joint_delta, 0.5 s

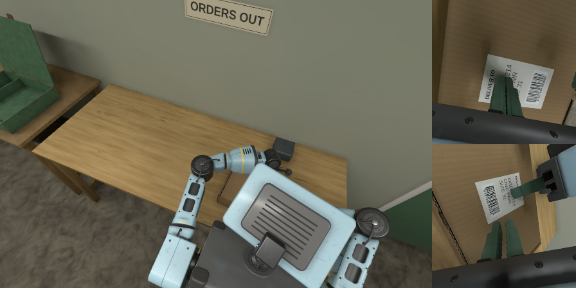R joints 148 16 -101 134 65 -92 33, 441 -39 145, 71 -2 -71, 71 -6 71, 8. L joints 131 13 -91 78 109 -85 -29, 533 -13 109, -14 -20 -97, -99 8 12, 0. Torso joints 318. Base. Camera -16 127 1071, 58 17 -79, 35 -94 6

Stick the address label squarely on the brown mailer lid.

R515678528536578591352501 L498499499499500501499505
